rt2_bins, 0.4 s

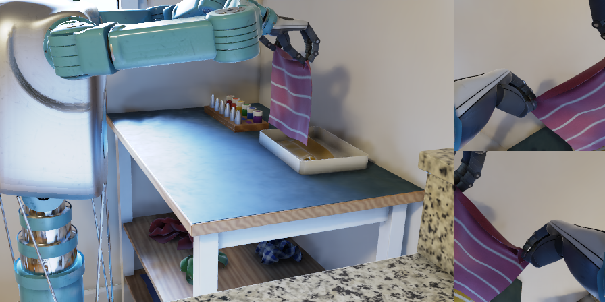R 642 -79 291, 47 2 -88, 88 3 47, 0, tips 16 42 123, 21 57 124, 4 58 125. L 638 109 298, 46 7 -88, -87 -14 -47, 1, tips 16 -42 122, 21 -56 124, 5 -58 124. Base. Camera 18 -1385 508, 30 90 -31, 95 -30 2

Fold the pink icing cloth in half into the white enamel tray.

0 142 129 120 128 128 128 255 128 128 128 128 128 128 128 128 128 143 129 120 128 128 128 255 128 128 128 128 128 128 128 128 128 128 128 128
